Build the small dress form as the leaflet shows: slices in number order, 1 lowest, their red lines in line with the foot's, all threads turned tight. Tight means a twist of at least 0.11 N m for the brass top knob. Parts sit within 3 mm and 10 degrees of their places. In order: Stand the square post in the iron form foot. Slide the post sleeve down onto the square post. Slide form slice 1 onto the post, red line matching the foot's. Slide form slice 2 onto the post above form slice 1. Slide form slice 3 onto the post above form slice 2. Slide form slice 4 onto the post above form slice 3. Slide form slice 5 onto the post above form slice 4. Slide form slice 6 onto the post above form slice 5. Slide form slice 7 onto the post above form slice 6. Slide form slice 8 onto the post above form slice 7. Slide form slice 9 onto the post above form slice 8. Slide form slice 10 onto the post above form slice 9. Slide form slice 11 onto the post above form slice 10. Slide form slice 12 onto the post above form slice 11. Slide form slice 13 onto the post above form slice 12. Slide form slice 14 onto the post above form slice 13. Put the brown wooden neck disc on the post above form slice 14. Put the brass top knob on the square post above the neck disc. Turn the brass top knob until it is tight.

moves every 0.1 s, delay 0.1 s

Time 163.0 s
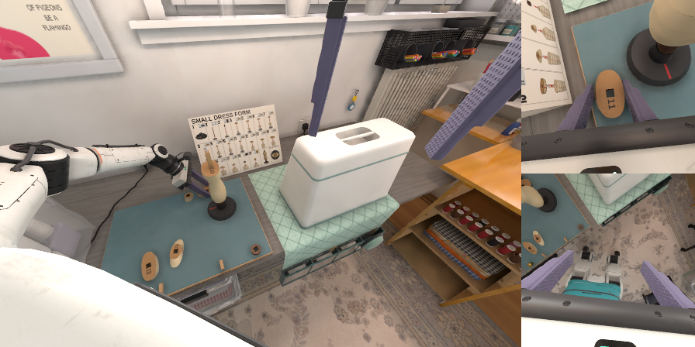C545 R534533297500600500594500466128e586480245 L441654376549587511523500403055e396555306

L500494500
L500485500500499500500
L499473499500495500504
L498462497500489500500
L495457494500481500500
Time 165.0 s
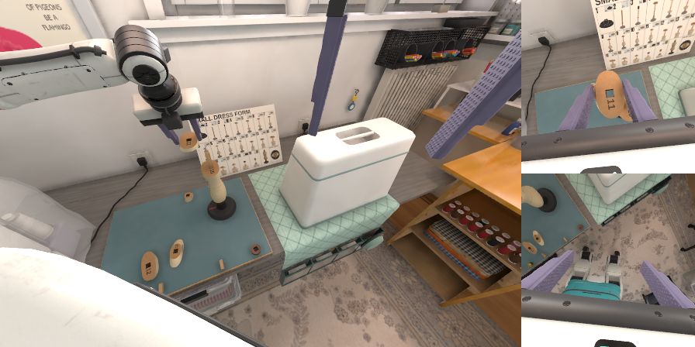C545 R534533297500600500594500466128e586480245 L445573359483586548594500533054e388522299

hold
hold
L500500500500500500500
L501500500
L505501499500500501500
L510501498
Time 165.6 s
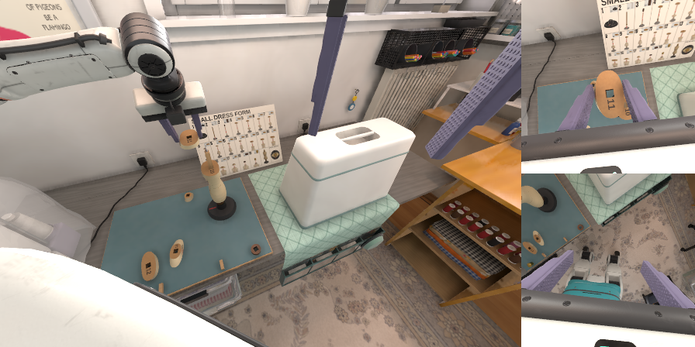C545 R534533297500600500594500466128e586480245 L447572359482586547593500536054e390521300

L518501496499500502500
L524502494499500502500
L521505495499501502500e519492512
L513509497e512495507
L506511499500500500500
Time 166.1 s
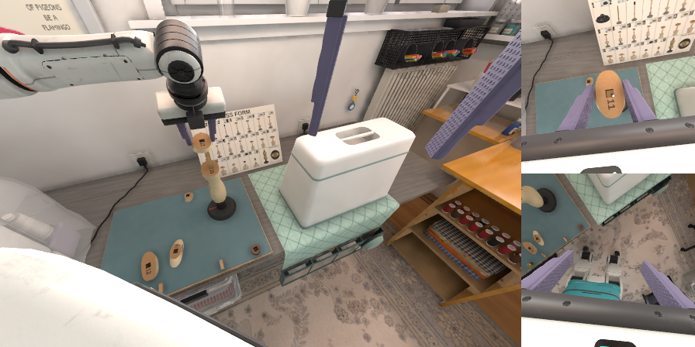C545 R534533297500600500594500466128e586480245 L456574357479586546593504536054e398518306

L501513499
L500512500
L500512500
L500519500
L500527500
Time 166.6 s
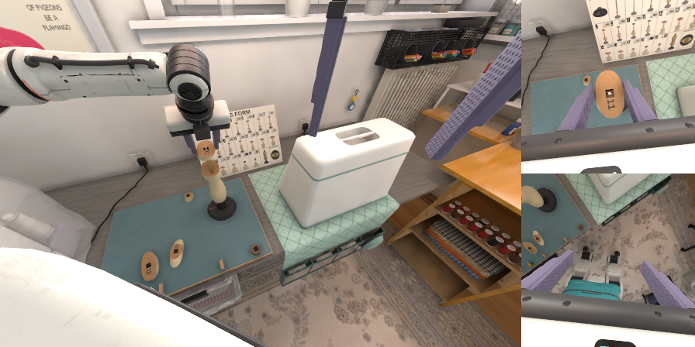C545 R534533297500600500594500466128e586480245 L457581356479586546593504536054e398520307

L500531500
L500530500
L500521499
L500512499500500500517e501501501
L500505500
